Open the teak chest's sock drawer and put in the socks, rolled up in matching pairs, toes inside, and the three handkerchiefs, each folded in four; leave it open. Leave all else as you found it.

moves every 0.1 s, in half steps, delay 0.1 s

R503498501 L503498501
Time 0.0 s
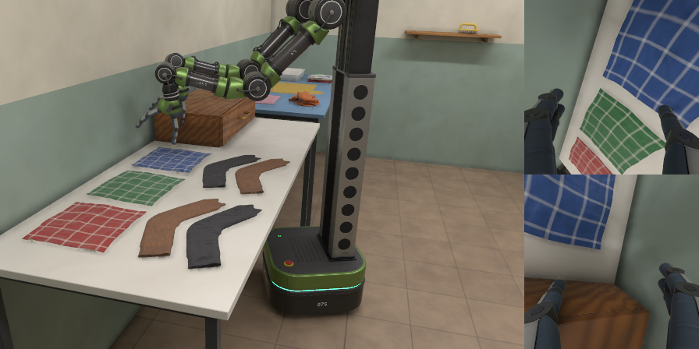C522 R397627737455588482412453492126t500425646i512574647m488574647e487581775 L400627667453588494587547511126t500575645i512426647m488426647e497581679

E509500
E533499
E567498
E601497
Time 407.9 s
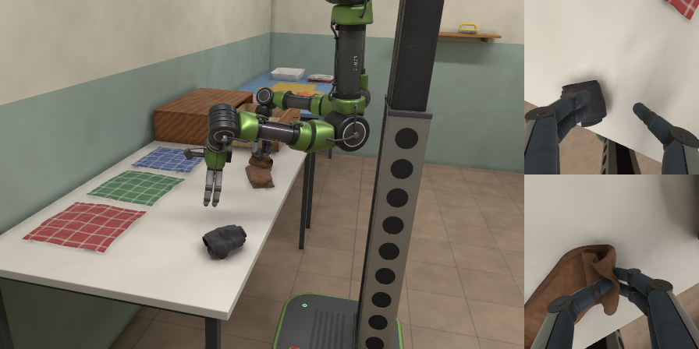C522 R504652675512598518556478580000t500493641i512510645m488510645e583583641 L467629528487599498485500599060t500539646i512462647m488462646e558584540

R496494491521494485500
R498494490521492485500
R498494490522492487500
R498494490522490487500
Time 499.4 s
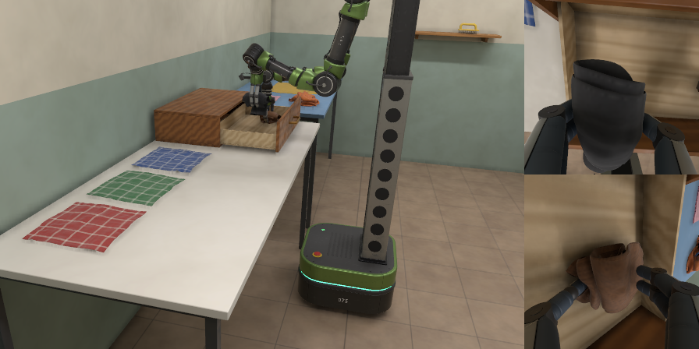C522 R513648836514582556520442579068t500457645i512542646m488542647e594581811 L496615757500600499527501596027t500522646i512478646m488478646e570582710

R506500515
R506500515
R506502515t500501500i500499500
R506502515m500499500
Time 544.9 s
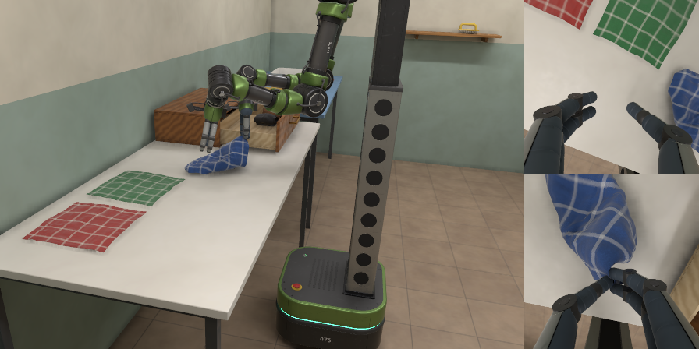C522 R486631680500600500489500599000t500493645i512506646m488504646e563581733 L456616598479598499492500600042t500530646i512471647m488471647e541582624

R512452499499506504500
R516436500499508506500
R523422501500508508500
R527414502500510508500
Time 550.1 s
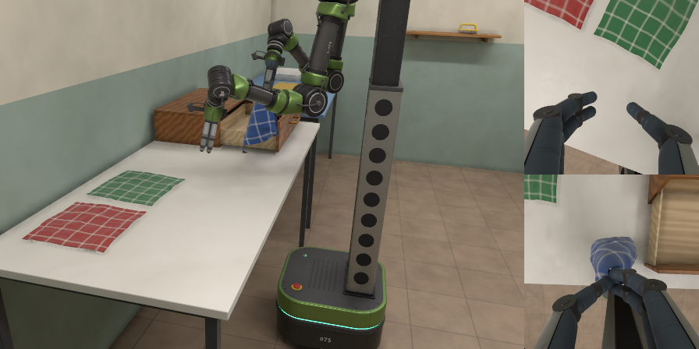C522 R506585683483599502512500599000t500493645i512506646m488504646e574583736 L456616597479598499492500600042t500530646i512471647m488471647e541582624

R469490411500486498500 L501500451498492500500
R464490400499484496500 L503500444498490500500
R463492394500484498500 L502500440498490500500
R462492392500482498500 L502500438500490500500
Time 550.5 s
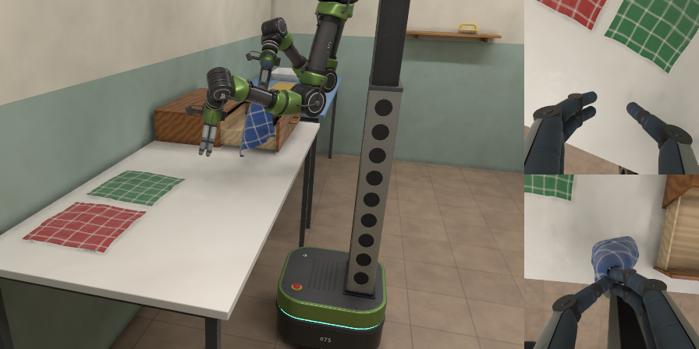C522 R501584669485599501505500600000t500493645i512506646m488504646e565581728 L456616589479598498488500599042t500530646i512471647m488471647e539581621

R463496394498482499500 L502500440500492500500
R463496394497482497500 L502500440500492500500
R462500392499484496500 L502500440500490500500
R461500394499484496500 L502500440500490500500
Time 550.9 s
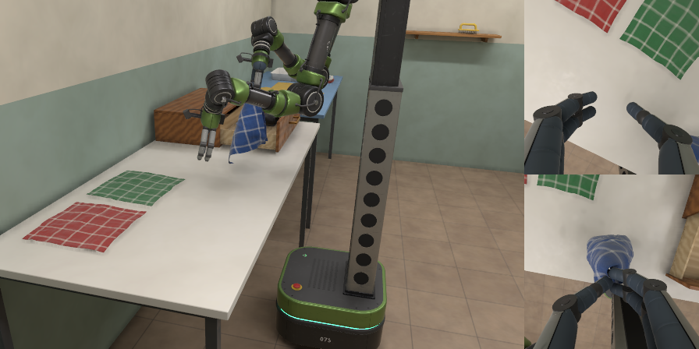C522 R494583650487599499495500600000t500493645i512506646m488504646e555576716 L456616578479598497483499598042t500530646i512471647m488471647e537580617

R464502400499486496500 L501500444498490500500
R466502409498486499500 L503500450498492500500
R473504428498488499500 L503498458
R481502447 L503498470500496500500
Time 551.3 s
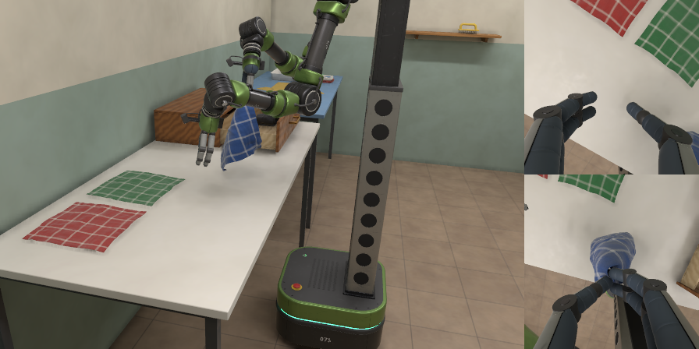C522 R487584633489599499486500599000t500493645i512506646m488504646e546568705 L456617568480598496477500597042t500530646i512471647m488471647e534578612

R489500470498494500500 L502498483
R497500486 L503498493
hold
R502498501500500500500
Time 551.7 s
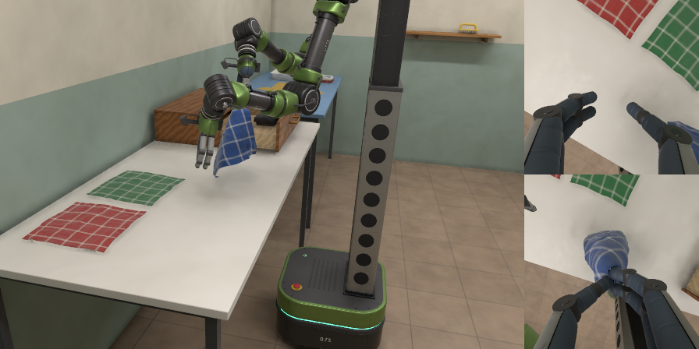C522 R484584625490599498482500598000t500493645i512506646m488504646e543564701 L456617564480598495475500597042t500530646i512471647m488471647e533577610

hold
R502498501
hold
hold
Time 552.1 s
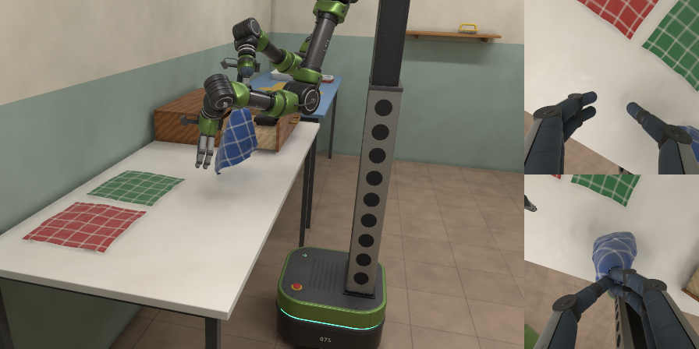C522 R484584625490599498482500598000t500493645i512506646m488504646e543564701 L456617564480598495475500597042t500530646i512471647m488471647e533577610

hold
hold
hold
hold
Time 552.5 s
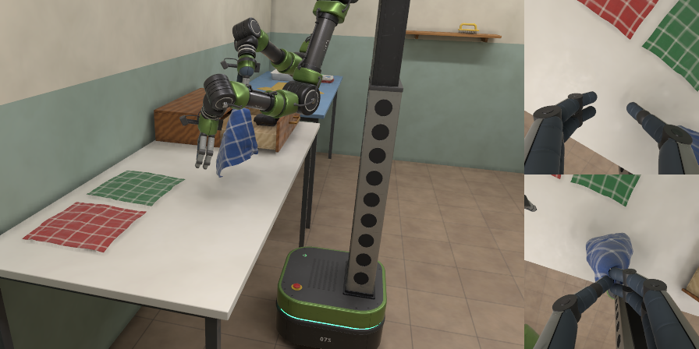C522 R484584625490599498482500598000t500493645i512506646m488504646e543564701 L456617564480598495475500597042t500530646i512471647m488471647e533577610

R506506507
R508518515500502498500
R510532524
R512542532501502496500
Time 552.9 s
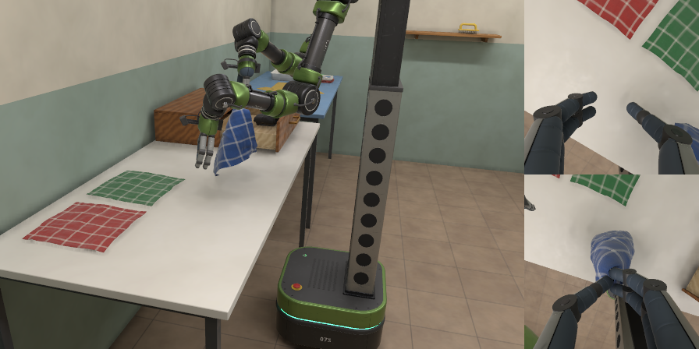C522 R485586626490599498482500598000t500493645i512506646m488504646e543564701 L456617564480598495475500597042t500530646i512471647m488471647e533577610

R513552540501502496500
R515558546501504496500
R516562550501504496500
R516562550501504496500
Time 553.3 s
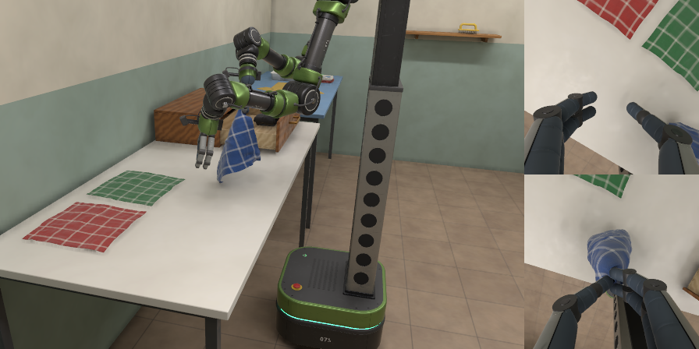C522 R486594632493600498484500599000t500493645i512506646m488504646e546568706 L456617564480598495475500597042t500530646i512471647m488471647e533577610

R518562551501504496500
R520562551501506496500
R520562551501506496500
R518562551499508496500
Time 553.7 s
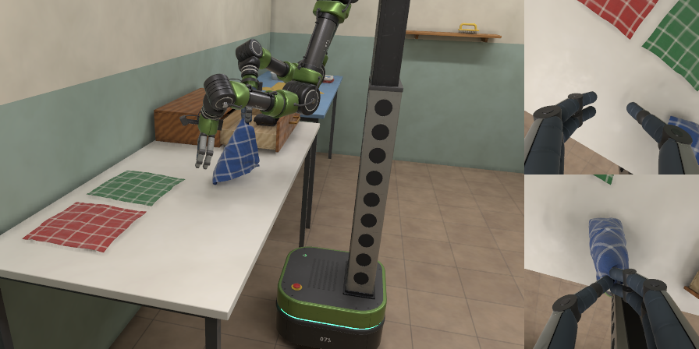C522 R489604640495600499486500599000t500493645i512506646m488504646e551573713 L456617564480598495475500597042t500530646i512471647m488471647e533577610

R519560553499506496500
R521560553500506498500
R521560553501506498500
R521560553501508498500
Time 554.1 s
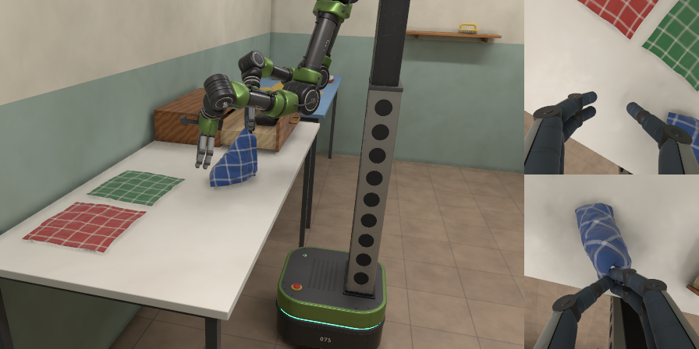C522 R492615649497600499490501600000t500493645i512506646m488504646e557577720 L456617564480598495475500597042t500530646i512471647m488471647e533577610

R521558553501508496500
R519558555499508496500
R519556557500508498500
R522556559500510498500
